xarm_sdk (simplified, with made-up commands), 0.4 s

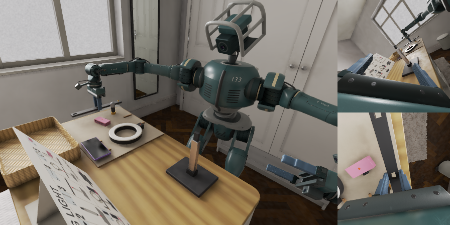R 399 -590 859, 0 0 -100, -22 -98 0, 28. L 483 300 965, 9 -98 16, -59 -18 -79, 110. Base. Camera 1015 248 1334, -76 -46 -45, -54 84 4
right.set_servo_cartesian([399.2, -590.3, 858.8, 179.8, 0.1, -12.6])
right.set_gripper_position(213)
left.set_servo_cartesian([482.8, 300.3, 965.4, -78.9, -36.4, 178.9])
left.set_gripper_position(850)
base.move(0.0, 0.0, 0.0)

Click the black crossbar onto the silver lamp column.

right.set_servo_cartesian([399.2, -590.3, 861.8, 179.7, 0.2, -12.5])
right.set_gripper_position(115)
left.set_servo_cartesian([482.7, 300.6, 965.2, -78.9, -36.4, 178.9])
base.move(0.2, 0.0, 0.0)
